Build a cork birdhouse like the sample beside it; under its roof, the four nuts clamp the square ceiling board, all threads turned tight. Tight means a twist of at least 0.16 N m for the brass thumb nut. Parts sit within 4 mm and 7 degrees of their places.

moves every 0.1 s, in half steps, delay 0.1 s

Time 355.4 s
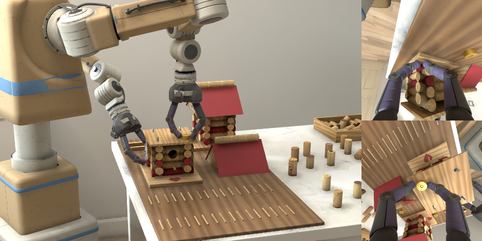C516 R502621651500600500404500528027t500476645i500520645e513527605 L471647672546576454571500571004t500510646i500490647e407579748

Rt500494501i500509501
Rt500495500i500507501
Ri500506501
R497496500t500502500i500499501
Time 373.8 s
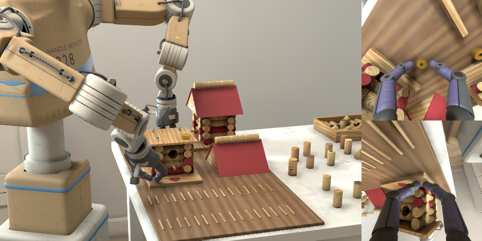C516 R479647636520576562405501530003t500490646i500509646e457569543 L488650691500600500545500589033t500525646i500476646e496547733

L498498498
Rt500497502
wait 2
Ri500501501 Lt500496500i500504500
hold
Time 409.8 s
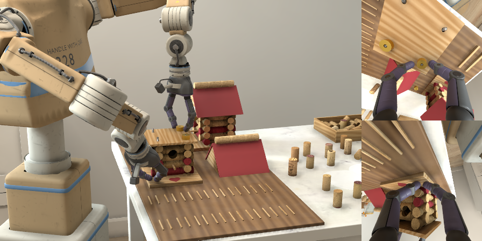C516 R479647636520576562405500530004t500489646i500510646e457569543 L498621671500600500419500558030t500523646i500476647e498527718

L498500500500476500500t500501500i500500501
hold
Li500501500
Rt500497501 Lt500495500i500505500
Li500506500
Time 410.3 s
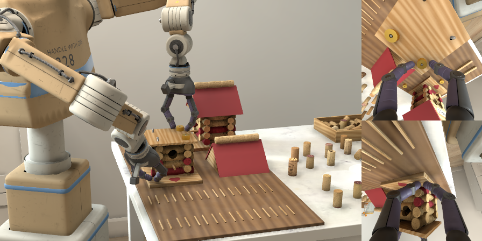C516 R479647636520576562405500530004t500490646i500510647e457569543 L498621671500600500413500549029t500523646i500477647e498528719

Lt500495500
L498500500500502500500t500495500i500506500
Lt500495500i500506500
Lt500499500i500506500
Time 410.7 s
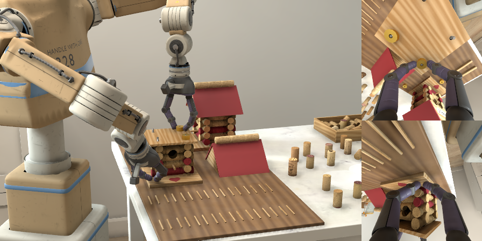C516 R479647636520576562405500530004t500490646i500510647e457569543 L498621671500600500413500549019t500518647i500483647e498528719

L498502500500504500500t500494497i500510496
L498502500t500482491i500526487
L498502500500510500500t500471484i500539475
L498500500500544500500t500469483i500541473
L498500500500576500500i500541473e499488494
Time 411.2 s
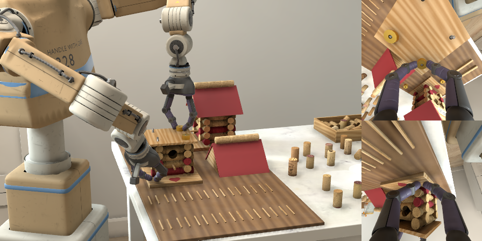C516 R479647636520576562405500530004t500490646i500510647e457569543 L498621671500600500416500555015t500516645i500485646e498528718

L498498500500560500500
L498498500500526500500
hold
hold
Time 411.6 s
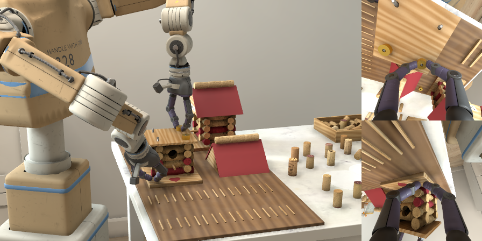C516 R479647636520576562405500530004t500490646i500510647e457569543 L498621671500600500439500579014t500516645i500485646e498526718

L498498500500540498500
L498498500500574498500
L498498500500558500500
L498498500500524500500
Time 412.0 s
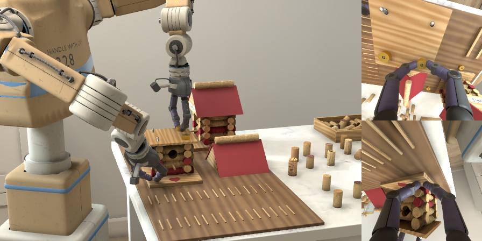C516 R479647636520576562405500530004t500490646i500510647e457569543 L498621671500600500467500594014t500516645i500485646e498526718

hold
hold
L498498500500540500500
L498498500500574500500
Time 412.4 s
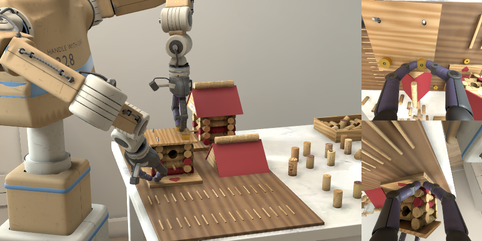C516 R479647636520576562405500530004t500490646i500510647e457569543 L498621671500600500474500597014t500516645i500485646e498525718

L498498500500556500500
hold
hold
hold
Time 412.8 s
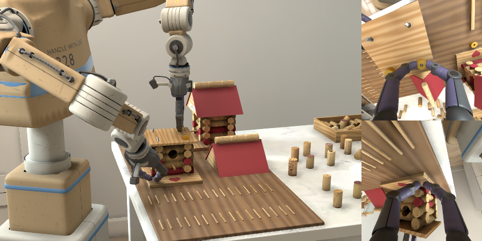C516 R479647636520576562405500530004t500490646i500510647e457569543 L498621671500600500506500600014t500516645i500485646e498525718

L498498500500540500500e498490492
L498498500500574500500
L498498500500558500500
L498498500500524500500
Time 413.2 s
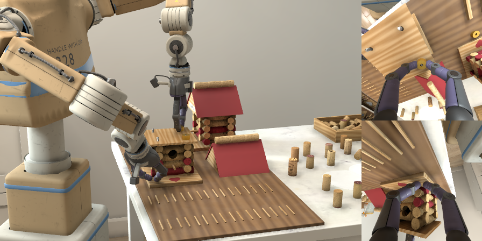C516 R479647636520576562405500530004t500490646i500510647e457569543 L498621671500600500537500593014t500516645i500485646e498523717

hold
Rt500497501
Rt500497502 L498498500502506498500
L498498500502540498500
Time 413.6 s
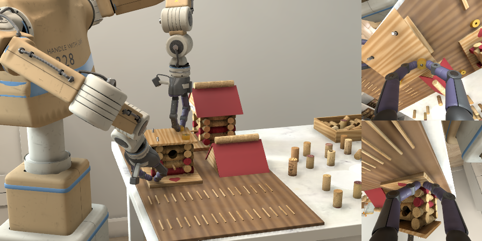C516 R479647636520576562405500530004t500490646i500510647e457569543 L498621671500600500542500591014t500516645i500485646e497523717

Ri500500501 L498498500500570500500
L498498500500556500500
L498498500500522500500
hold
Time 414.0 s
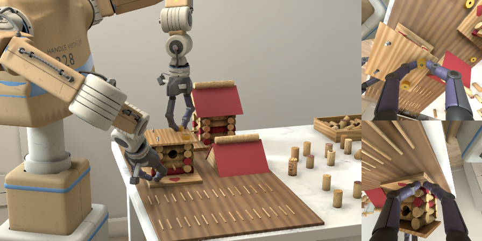C516 R479647636520576562405500530003t500490646i500510647e457569543 L498621671500600500570500571014t500516645i500485646e497522716

hold
Ri500501500 L498498500500532500500
Rt500497501 L498498500500560500500e496488493
L498498500500548500500
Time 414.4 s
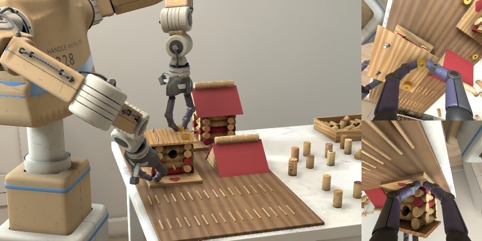C516 R479647636520576562405500530003t500490646i500510647e457569543 L498621671500600500580500559014t500516645i500485646e497521716

hold
hold
hold
L498498500500534498500
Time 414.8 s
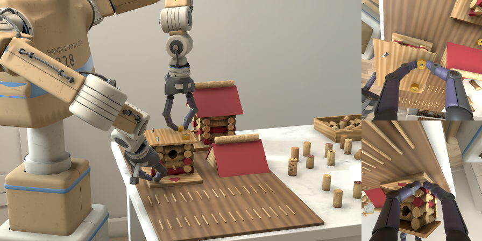C516 R479647636520576562405500530004t500490646i500510647e457569543 L498621671500600500588501548014t500516645i500485646e497521716

L498498500500560498500
L498498500502546500500
hold
hold
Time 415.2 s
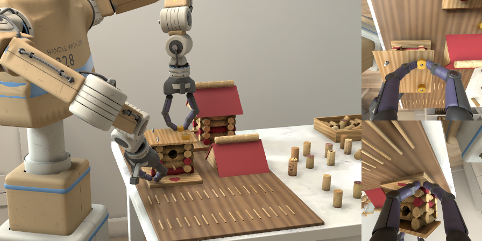C516 R479647636520576562405500530004t500489646i500510647e457569543 L498621671500600500598500521014t500516645i500485646e497520715

hold
Ri500501500 L498498500500528500500
L498498500500550500500
L498498500500538500500
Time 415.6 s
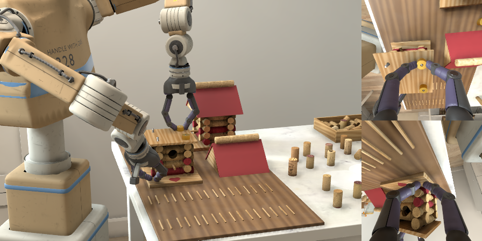C516 R479647636520576562405500530004t500490646i500510647e457569543 L498621671500600500600500508014t500516645i500485646e497520715

hold
L498498500500504498500
hold
hold
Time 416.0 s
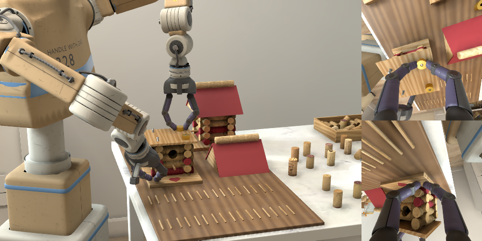C516 R479647636520576562405500530004t500490646i500510646e457569543 L498621671500600500600500497015t500516645i500485646e497520715

L498498500500528500500
L498498500500550500500
Rt500496501 L498498500500538500500e498492492
L498498500500516500500
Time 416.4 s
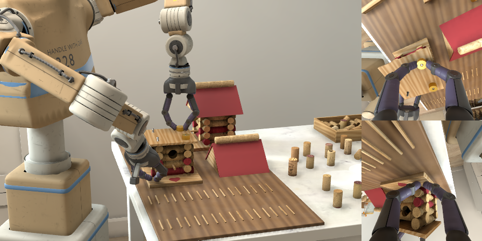C516 R479647636520576562405500530004t500490646i500510646e457569543 L498621671500600500597500476015t500516645i500485646e496519714

Ri500500501
Ri500500501
Rt500497502 L498498500500506498500
Ri500501500 L498498500500534498500
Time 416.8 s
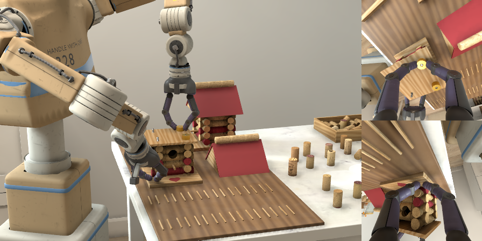C516 R479647636520576562405500530004t500489646i500509646e457569543 L498621671500600500596500472015t500516645i500485646e496518714

Rt500498502 L498498500500558500500
Ri500501500 L498498500500546500500
hold
hold
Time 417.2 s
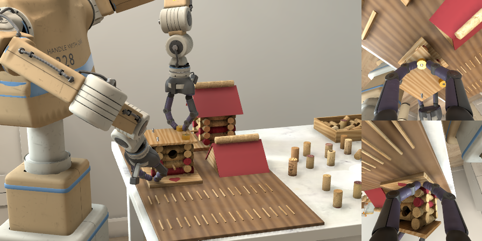C516 R479647636520576562405500530004t500490646i500510646e457569543 L498621671500600500585500447015t500516645i500485646e496518714

hold
L498498500500534500500
L498498500500562500500
L498498500500546500500
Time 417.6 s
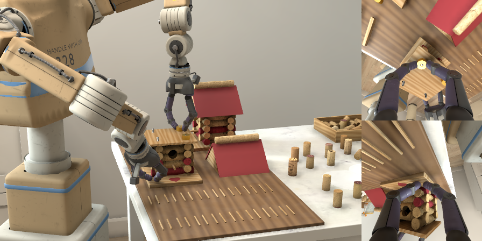C516 R479647636520576562405500530004t500490646i500510646e457569543 L498621671500600500572500430015t500516645i500485646e496517714

L498498500500518498500
hold
hold
L498498500500534500500
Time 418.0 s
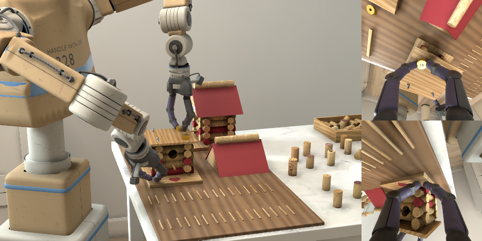C516 R479647636520576562405500530004t500490646i500510646e457569543 L498621671500600500566500425015t500516645i500485646e496517714

L498498500500562500500e502506500
Ri500500501 L498498500500546500500
L498498500500520500500
hold
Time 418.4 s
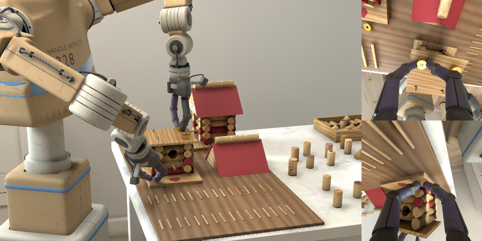C516 R479647636520576562405500530004t500490646i500510647e457569543 L498621671500600500542500409015t500516645i500485646e496517714

hold
L498498500500534500500
L498498500500560500500
L498498500500548498500
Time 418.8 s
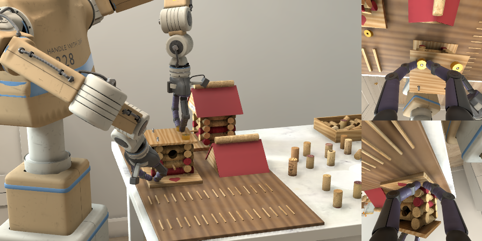C516 R479647636520576562405500530003t500490646i500510647e457569543 L498621671499600500522500402015t500516645i500485646e496517713

Ri500501500
hold
hold
L498498500500534500500
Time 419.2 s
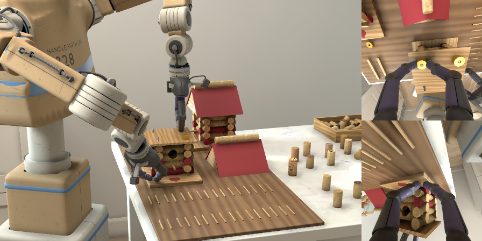C516 R479647636520576562405500530004t500490646i500510647e457569543 L498621671500600500515500401015t500516645i500485646e496517713

Rt500496501 L498498500500562500500
L496498501500548500500e500504500
L496498501500520500500
hold
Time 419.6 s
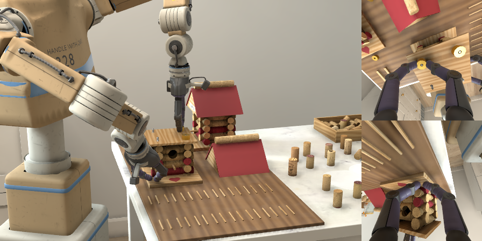C516 R479647636520576562405500530004t500489646i500510646e457569543 L498621671500600500486500401015t500516645i500485646e496517713

hold
Rt500497502 L498498500500534500500
L498498500500562500500
L498498500500548500500
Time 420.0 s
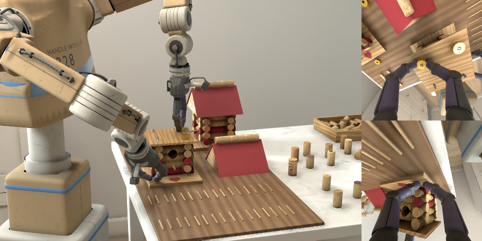C516 R479647636520576562405500530003t500490646i500510646e457569543 L498621671500600500465500406000t500507642i500495642e496516713

L496498499500520500500t500479488i500531479
hold
Lt500505505i500495505
Lt500504505i500496505
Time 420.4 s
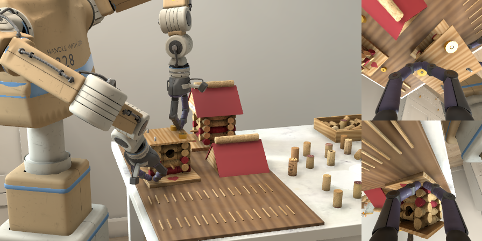C516 R479647636520576562405500530003t500490646i500510646e457569543 L498621671500600500457500410000t500507643i500495643e495516713

Lt500502504i500498504
R498498500500500500500t500495502 Lt500498501i500502501
Lt500497500
Lt500487494i500519490
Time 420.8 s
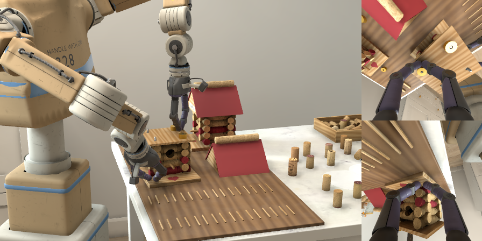C516 R479647636520576563405500530006t500488647i500510647e457569543 L498621671500600500457500410000t500507646i500493647e495516713

Lt500477486i500534477
Rt500498501 Lt500471480i500541468
Lt500473481i500539469
Lt500480486i500532477
R500504500 Lt500499495i500509492
R500506500t500499501 Lt500518501i500484501
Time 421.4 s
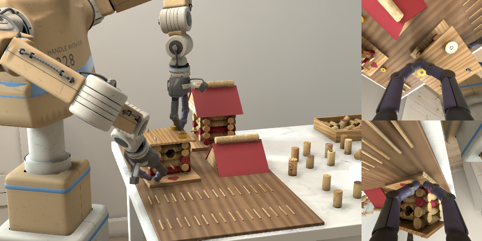C516 R479647636520576563405500530005t500488647i500510647e457569543 L498621671500600500457500410000t500504643i500496645e495516713

R498510498t500498501 Lt500524503i500476503
Rt500498501 L498496500t500520503i500477504
Lt500510501i500487502
Ri500499500 Lt500502500i500493500
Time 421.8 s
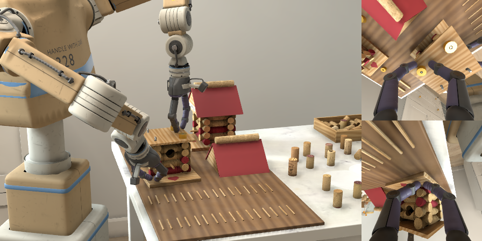C516 R479647636520575563405501530004t500490646i500510647e457569543 L498621671500600500457500410033t500527646i500477647e495516713

hold
Lt500499500i500498500
Lt500499500i500501500
Rt500497501 L495496503t500499500
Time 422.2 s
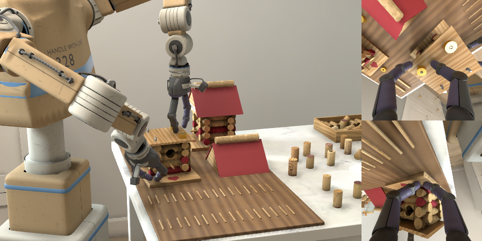C516 R479647636520575563405501530004t500490646i500510647e457569543 L498621671500600500457500410038t500527646i500473647e495516713

L489496505t500499500i500502500
L483498508
L481498508t500499500i500502500
Rt500498501 L483498508i500501500
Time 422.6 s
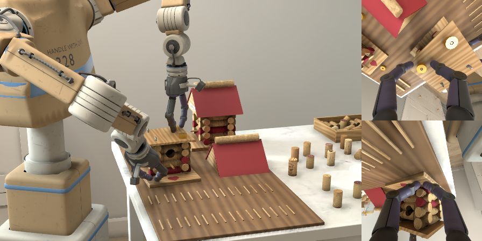C516 R479647636520575563405500530004t500489646i500510647e457569543 L495621672500600500457500410035t500526646i500475647e495516714

L489498507
L495498503
hold
hold
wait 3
